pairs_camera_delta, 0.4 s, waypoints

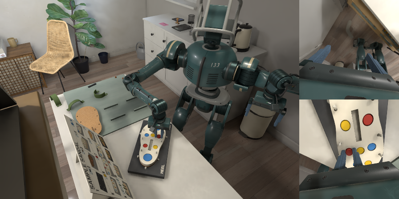R 51 196 1052, 2 77 63, -98 -10 16, 21. L 501 84 868, 2 78 63, -83 -34 44, 110. Base. Camera 876, -2 -77 -63

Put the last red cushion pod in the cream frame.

R: position x=+0 y=-3 z=-2 grip=+15 | base forward=+0 left=+0 turn_left=+0.0
